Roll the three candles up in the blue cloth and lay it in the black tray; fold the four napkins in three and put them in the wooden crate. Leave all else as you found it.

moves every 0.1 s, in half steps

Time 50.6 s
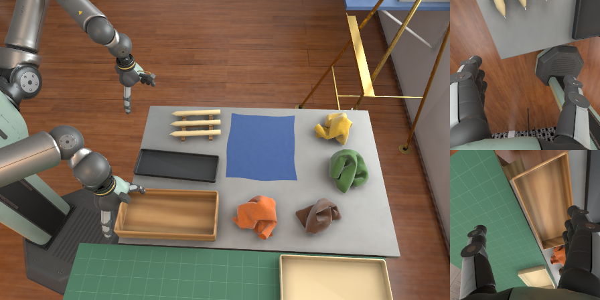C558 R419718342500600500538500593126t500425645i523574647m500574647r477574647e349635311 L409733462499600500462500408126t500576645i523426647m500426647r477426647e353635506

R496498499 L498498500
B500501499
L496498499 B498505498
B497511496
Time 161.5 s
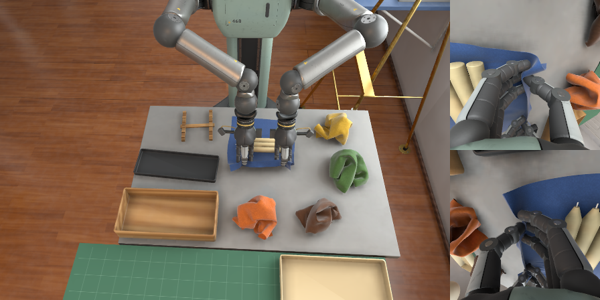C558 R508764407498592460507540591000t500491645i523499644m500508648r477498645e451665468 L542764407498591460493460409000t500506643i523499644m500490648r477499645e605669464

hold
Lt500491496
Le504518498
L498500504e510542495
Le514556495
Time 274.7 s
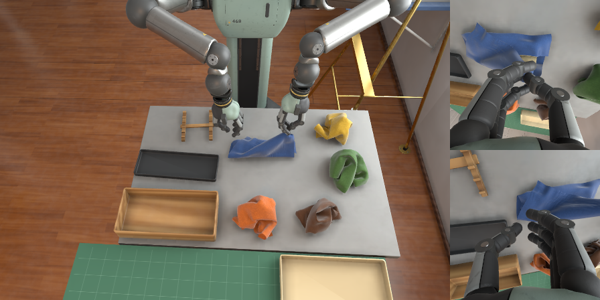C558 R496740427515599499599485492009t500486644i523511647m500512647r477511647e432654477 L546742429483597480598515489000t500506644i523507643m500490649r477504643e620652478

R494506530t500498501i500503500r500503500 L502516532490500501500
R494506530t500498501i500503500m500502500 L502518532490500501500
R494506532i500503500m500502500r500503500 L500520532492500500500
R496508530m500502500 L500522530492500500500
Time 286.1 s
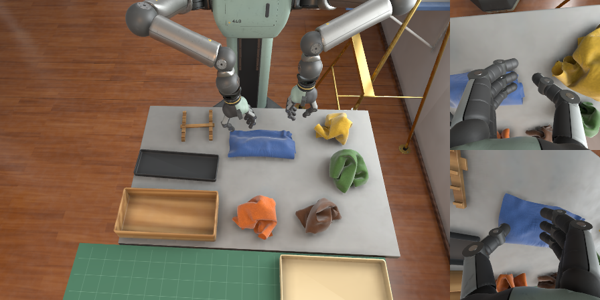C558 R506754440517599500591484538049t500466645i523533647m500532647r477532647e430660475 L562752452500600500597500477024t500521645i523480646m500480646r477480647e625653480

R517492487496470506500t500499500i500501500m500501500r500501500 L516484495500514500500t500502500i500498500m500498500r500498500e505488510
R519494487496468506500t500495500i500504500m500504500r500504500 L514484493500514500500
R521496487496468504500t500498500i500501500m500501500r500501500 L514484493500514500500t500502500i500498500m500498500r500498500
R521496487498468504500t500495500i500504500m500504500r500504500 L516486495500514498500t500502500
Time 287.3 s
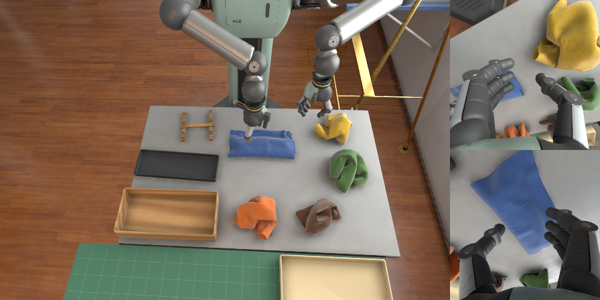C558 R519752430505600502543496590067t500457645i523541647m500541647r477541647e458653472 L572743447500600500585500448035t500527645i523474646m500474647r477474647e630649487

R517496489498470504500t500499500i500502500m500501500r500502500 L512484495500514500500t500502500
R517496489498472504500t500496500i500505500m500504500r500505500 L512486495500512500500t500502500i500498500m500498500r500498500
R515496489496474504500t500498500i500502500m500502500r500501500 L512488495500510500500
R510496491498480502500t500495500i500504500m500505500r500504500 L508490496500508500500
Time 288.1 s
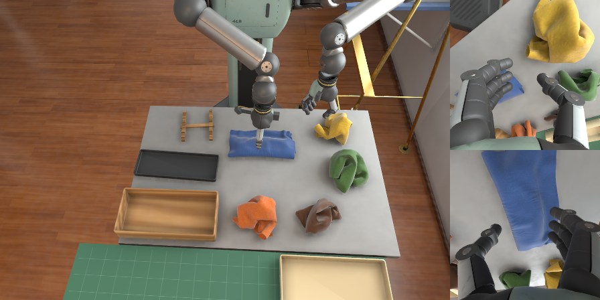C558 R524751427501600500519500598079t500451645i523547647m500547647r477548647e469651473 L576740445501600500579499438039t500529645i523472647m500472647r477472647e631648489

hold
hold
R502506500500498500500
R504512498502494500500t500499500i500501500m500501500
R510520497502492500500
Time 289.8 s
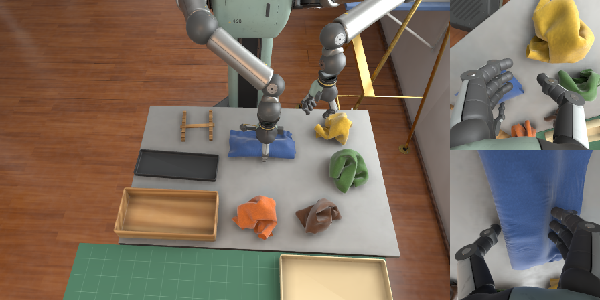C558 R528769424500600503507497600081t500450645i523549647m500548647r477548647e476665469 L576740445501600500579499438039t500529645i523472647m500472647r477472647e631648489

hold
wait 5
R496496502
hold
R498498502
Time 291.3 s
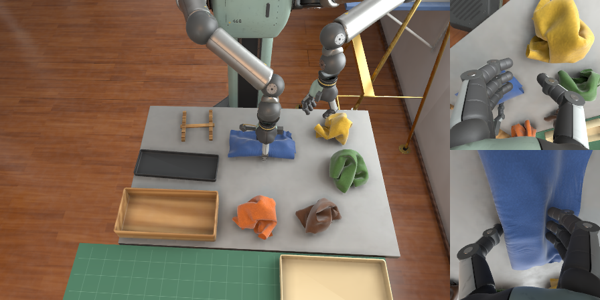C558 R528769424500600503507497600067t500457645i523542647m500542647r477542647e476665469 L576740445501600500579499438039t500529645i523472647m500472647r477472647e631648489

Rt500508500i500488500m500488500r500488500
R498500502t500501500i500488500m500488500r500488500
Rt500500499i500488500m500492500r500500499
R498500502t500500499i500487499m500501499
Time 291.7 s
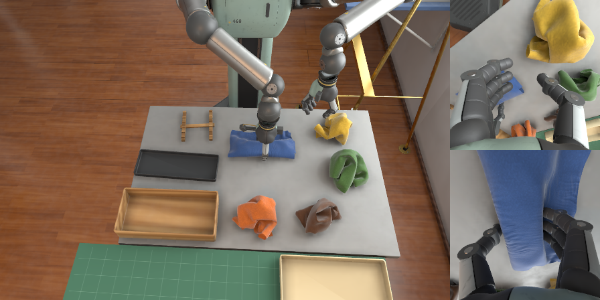C558 R528769424500600503507497600063t500454645i523534648m500534648r477536647e476665469 L576740445501600500579499438039t500529645i523472647m500472647r477472647e631648489

Rt500508500i500497499m500497499r500496499
Rt500521498i500492498m500491498r500489499
Rt500532494i500486496m500485497r500483497
Rt500534492i500484495m500483496r500482496
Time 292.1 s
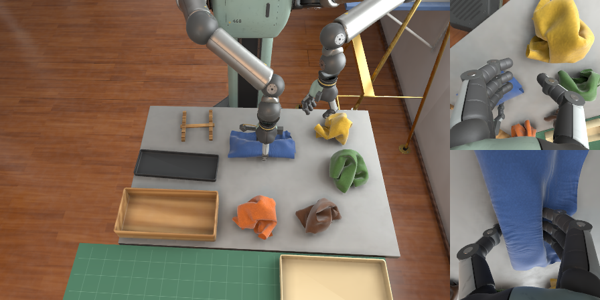C558 R528769424500600503507497600061t500456645i523533647m500534647r477536646e476665469 L576740445501600500579499438039t500529645i523472647m500472647r477472647e631648489

Rt500534492i500483495
hold
Ri500483496
hold
hold
hold
hold
hold
R498500502
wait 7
R498496502t500532493i500484496m500484497r500483497
R498494502t500530494r500484497
R498490502t500529494i500485496m500485497
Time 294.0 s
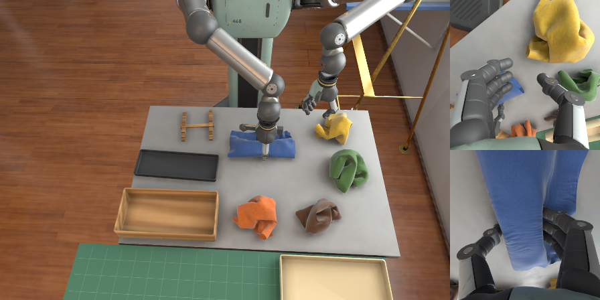C558 R528769424500600503507497600061t500456645i523533647m500534647r477536647e476665469 L576740445501600500579499438039t500529645i523472647m500472647r477472647e631648489

R498484502
R498480502t500528495i500486497r500485497
R498478502m500486497
R498474502
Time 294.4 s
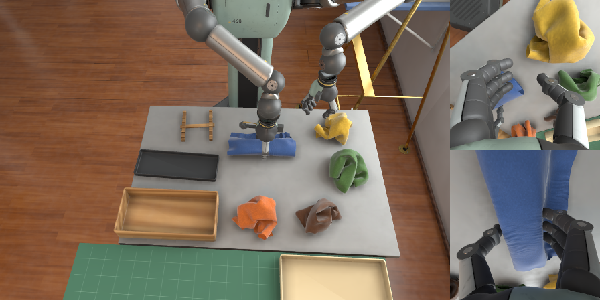C558 R528765424500600503507497600061t500456645i523533647m500534647r477536647e476663470 L576740445501600500579499438039t500529645i523472647m500472647r477472647e631648489

R498470502
R496468500t500527495
R496466500
R496464500
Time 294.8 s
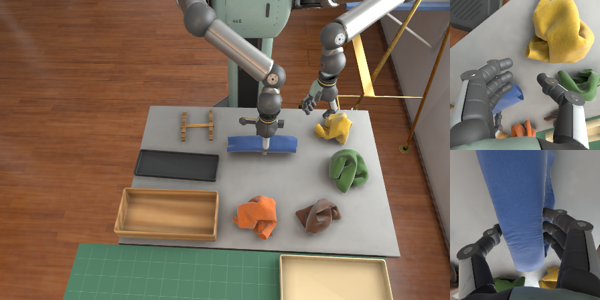C558 R528758424500600503507497600061t500456645i523533647m500534646r477536646e475659471 L576740445501600500579499438039t500529645i523472647m500472647r477472647e631648489

R496464500
R496466500
R496470500
R496476500
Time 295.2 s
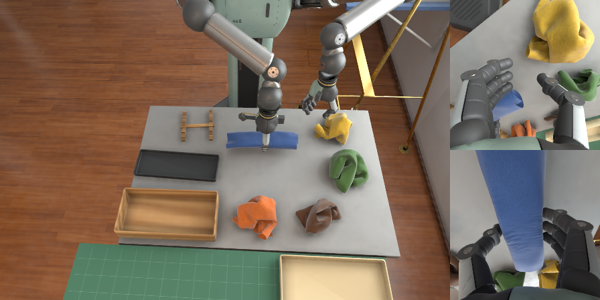C558 R527752423500600503507497600061t500456645i523533647m500534646r477536646e475655472 L576740445501600500579499438039t500529645i523472647m500472647r477472647e631648489

R496482500
hold
R498494502
hold
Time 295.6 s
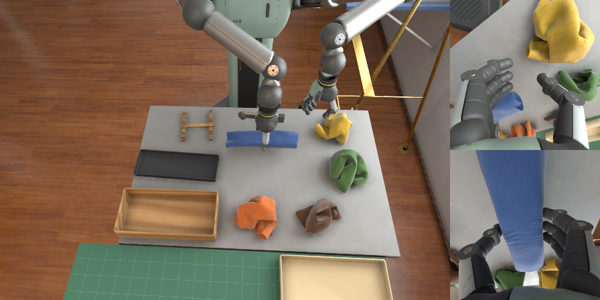C558 R527750423500600503507497600061t500456645i523533647m500534646r477536646e475654473 L576740445501600500579499438039t500529645i523472647m500472647r477472647e631648489

hold
hold
hold
hold
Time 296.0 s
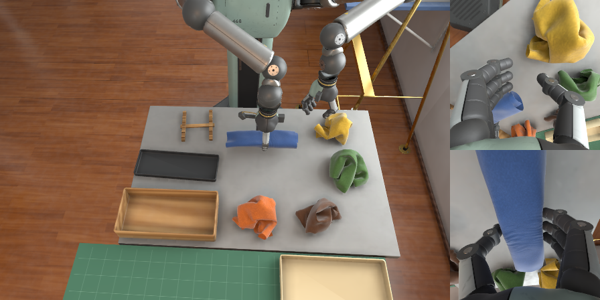C558 R527750423500600503507497600061t500456645i523533647m500534646r477536646e475654473 L576740445501600500579499438039t500529645i523472647m500472647r477472647e631648489

hold
hold
hold
hold
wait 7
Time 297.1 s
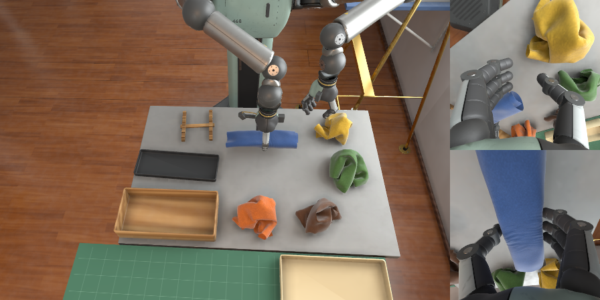C558 R527750423500600503507497600061t500456645i523533647m500534646r477536646e475654473 L576740445501600500579499438039t500529645i523472647m500472647r477472647e631648489

R490496499
R480496493
R469496488
R463494484
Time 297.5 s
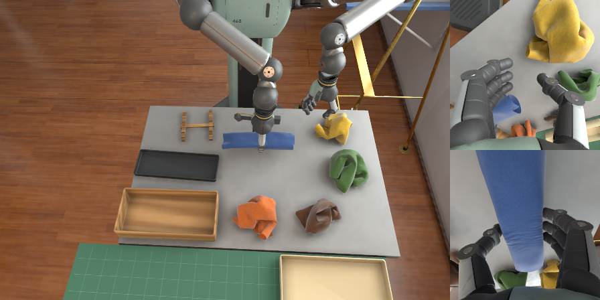C558 R522750421500600503507497600061t500456645i523533647m500534646r477536646e473654473 L576740445501600500579499438039t500529645i523472647m500472647r477472647e631648489

R455494479
R451494477
R451494477
R449494477
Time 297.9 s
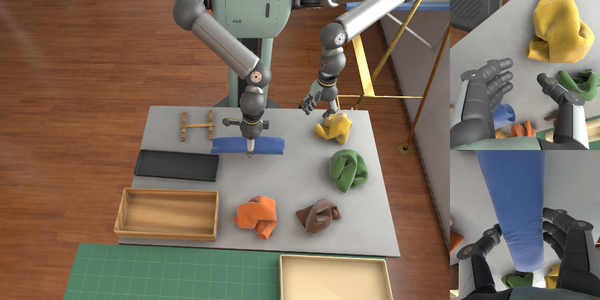C558 R512750415500600503507497600061t500456645i523533647m500534646r477536646e468653472 L576740445501600500579499438039t500529645i523472647m500472647r477472647e631648489

R451494477500502500500
R451492477
R449494477e484512495
R449494479e484514495
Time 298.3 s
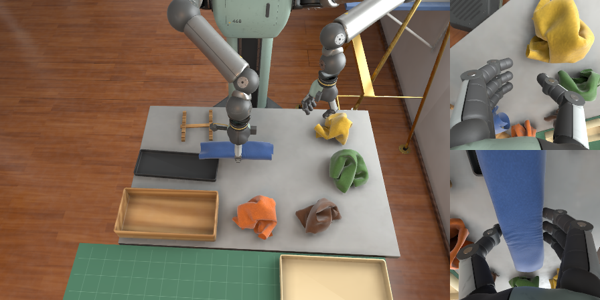C558 R502749410500600503508497600061t500456645i523533647m500534646r477536646e463654472 L576740445501600500579499438039t500529645i523472647m500472647r477472647e632648489

R449496479
R449496481
R449496483e484516493
R447496483e482518493
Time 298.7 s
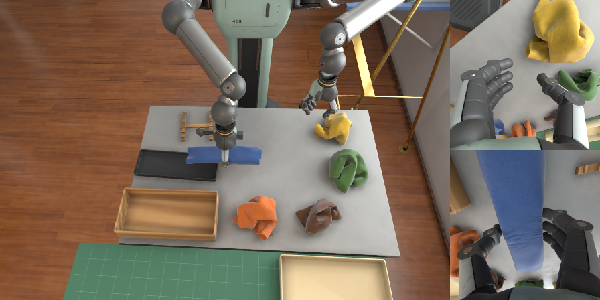C558 R491748405500600503508497600061t500456645i523533647m500534646r477536646e459656471 L576740445501600500579499438039t500529645i523472647m500472647r477472647e632648489

R447498485
R447496485
R447496485
R445496485498502500500
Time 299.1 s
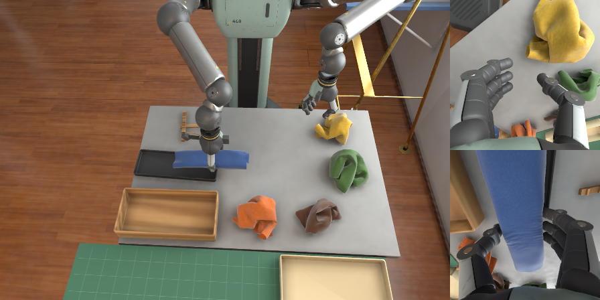C558 R479748401500600503508497600061t500456645i523533647m500534646r477536646e455657470 L576740445501600500579499438039t500529645i523472647m500472647r477472647e632648489

R445498487e486518495
R447498487e494522492
R447498487
R445498487
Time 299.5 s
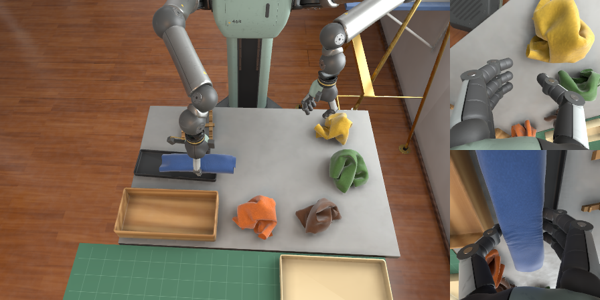C558 R468748397500600502509498600061t500456645i523533647m500534646r477536646e452660470 L576740445501600500579499438039t500529645i523472647m500472647r477472647e632648489

R445500491
R446504493
R446508495
R448508499
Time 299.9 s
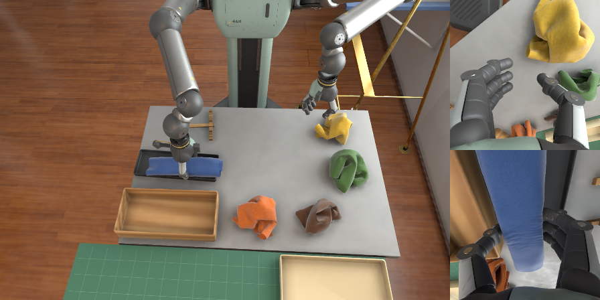C558 R456750395500600502509498600061t500456645i523533647m500534646r477536646e448662470 L576740445501600500579499438039t500529645i523472647m500472647r477472647e632648489

R450508501e492526492
R456506501
R466508502
R476504501
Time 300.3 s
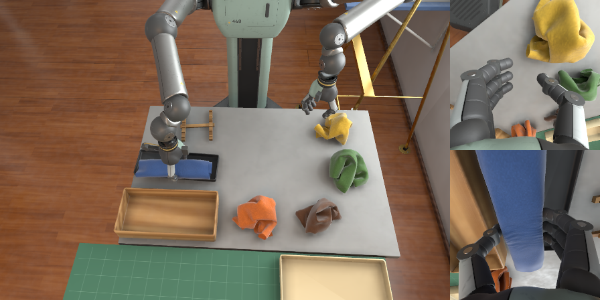C558 R447752395500600502509498600061t500456645i523533647m500534646r477536646e445665469 L576740445501600500579499438039t500529645i523472647m500472647r477472647e632648489

R488500503
hold
hold
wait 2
R500496506
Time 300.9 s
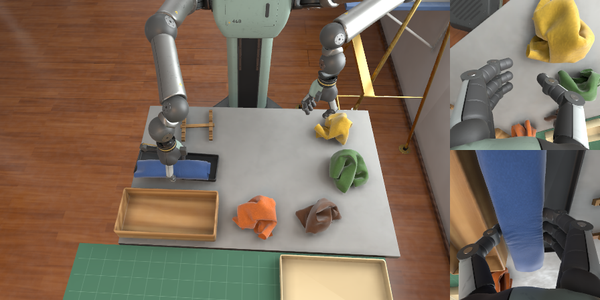C558 R446752395500600502509498600061t500456645i523533647m500534646r477536646e444666469 L576740445501600500579499438039t500529645i523472647m500472647r477472647e632648489

hold
R500498506
hold
hold
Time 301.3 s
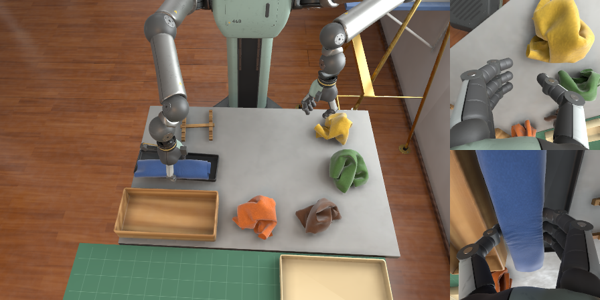C558 R447752395500600502509498600061t500456645i523533647m500534646r477536646e444665469 L576740445501600500579499438039t500529645i523472647m500472647r477472647e632648489

hold
R498500504
R496506504
R496510506
R494514508
